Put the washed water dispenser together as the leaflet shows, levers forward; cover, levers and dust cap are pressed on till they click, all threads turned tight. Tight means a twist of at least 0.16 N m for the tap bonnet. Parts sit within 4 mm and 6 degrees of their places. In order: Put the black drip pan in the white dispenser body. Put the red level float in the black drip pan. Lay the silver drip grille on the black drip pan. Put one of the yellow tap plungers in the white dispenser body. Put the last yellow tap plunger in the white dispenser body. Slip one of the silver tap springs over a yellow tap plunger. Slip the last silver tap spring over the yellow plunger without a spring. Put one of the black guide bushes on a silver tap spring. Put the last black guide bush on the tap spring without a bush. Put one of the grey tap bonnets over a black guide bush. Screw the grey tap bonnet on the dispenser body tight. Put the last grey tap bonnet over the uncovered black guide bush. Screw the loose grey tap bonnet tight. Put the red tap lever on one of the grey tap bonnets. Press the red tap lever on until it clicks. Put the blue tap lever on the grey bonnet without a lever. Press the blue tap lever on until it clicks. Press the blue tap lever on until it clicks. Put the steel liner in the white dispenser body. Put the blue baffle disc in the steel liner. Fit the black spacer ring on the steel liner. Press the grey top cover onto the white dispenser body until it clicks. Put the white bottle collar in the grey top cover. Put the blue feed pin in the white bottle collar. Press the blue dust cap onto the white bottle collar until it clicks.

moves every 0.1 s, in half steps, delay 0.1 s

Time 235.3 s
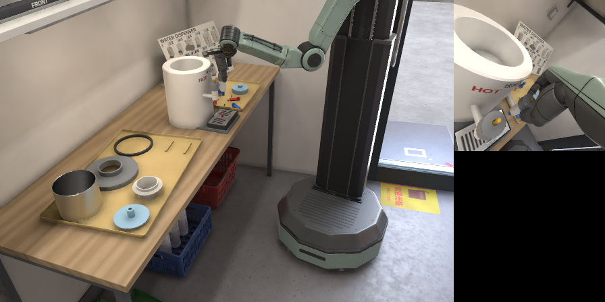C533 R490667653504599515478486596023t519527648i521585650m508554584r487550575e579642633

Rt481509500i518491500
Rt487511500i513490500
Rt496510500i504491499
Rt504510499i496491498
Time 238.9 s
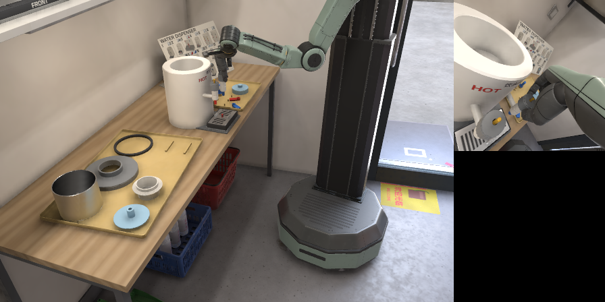C533 R490668653504599515477486596018t516531648i522582650m508554584r487550575e579642633

Rt499497499i503503499
Rt490500500i509500500
Rt483505500i516495500
Rt481510500i517491500
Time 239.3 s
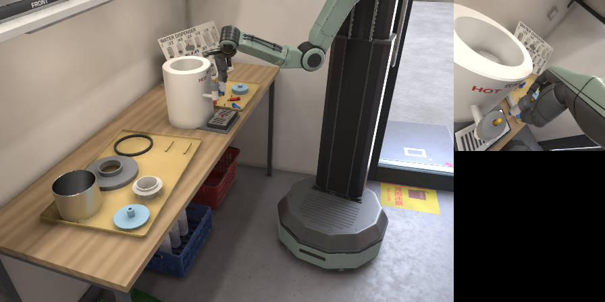C533 R490668654504599515478486596024t515526648i525585649m508554584r487550575e579642633

Rt488511500i511491500
Rt498510500i502491500
Rt506510499i496491498
Rt508509499i494491498
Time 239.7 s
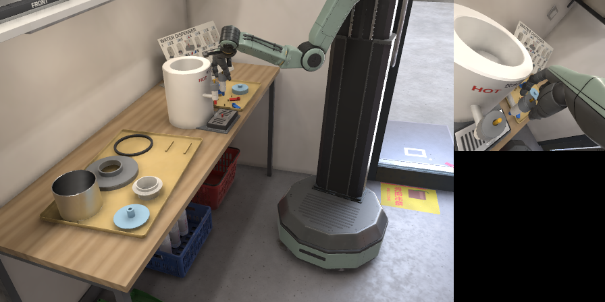C533 R490668653504599515478486596007t498538649i542574650m508554584r487550575e579642633

Rt509505500i495494498
Ri495495498
Rt510504500i494496498
Rt511503499i492496498
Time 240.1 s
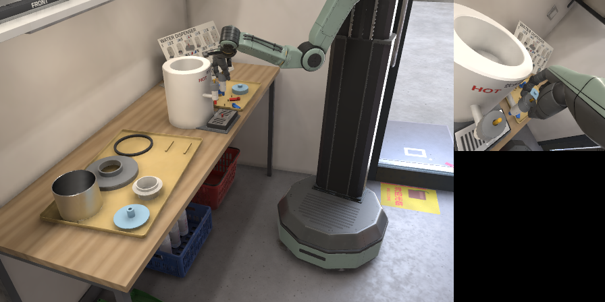C533 R490668654504599515478486596006t500539648i539574649m508554584r487550575e579642633

Rt513503499i491496498
Rt515504499i491495498
Rt514506498i491494497
Rt513507498i492493497
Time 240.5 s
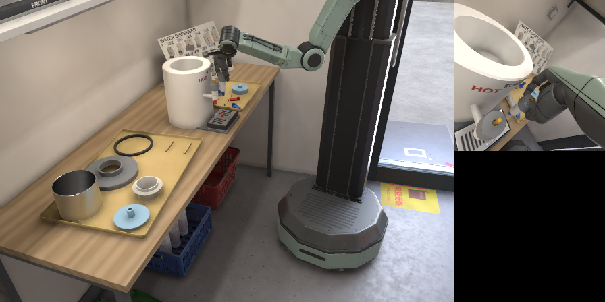C533 R490668654504599515477486596015t508533648i530580650m508554584r487550575e579642633

Rt511508498
Rt505499500i497501500
Rt503496500i499504500
Rt501496500i501504500
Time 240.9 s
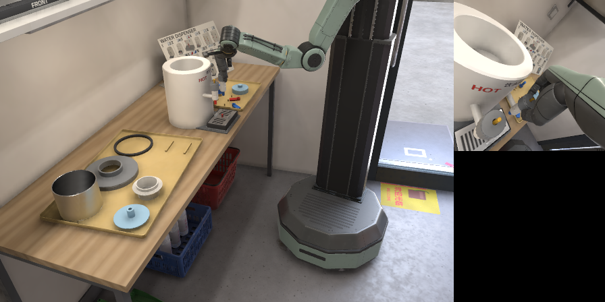C533 R490668654504599515477486596019t517530648i521582650m508554584r487550575e579642633

Rt495498500i507502500
Rt486503500i514497500
R502502500t481508500i518492500
Rt484510500i514490500
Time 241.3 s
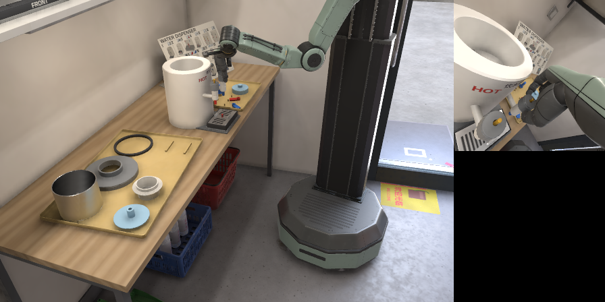C533 R490668653504599515478486596023t512527648i529585650m508554584r487550575e579642633

Rt494510500i506491499
Rt504510500i498491499
Rt508511499i494490498
Rt508506500i494493498
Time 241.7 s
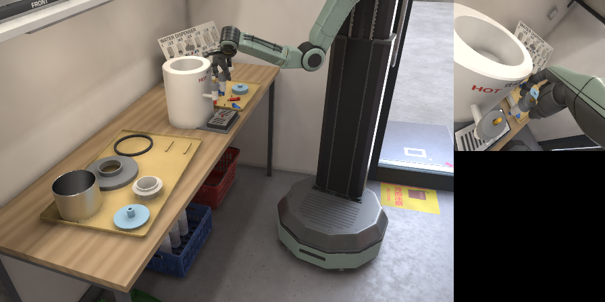C533 R490668653504599515478486596005t499539649i541573649m508554584r487550575e579642633

Rt508505500i495494498
Rt509504500i494495498
Rt511503499i493496498
Rt513503499i492496498
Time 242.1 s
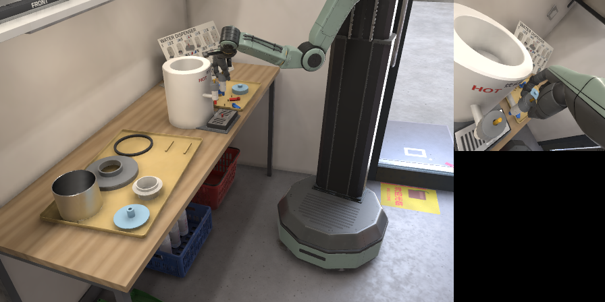C533 R490668654504599515478486596006t501538648i538574650m508554584r487550575e579642633

Rt514504499i491496498
Rt514505498i491495497
Rt513507498i491493497
Rt512508498i494492497
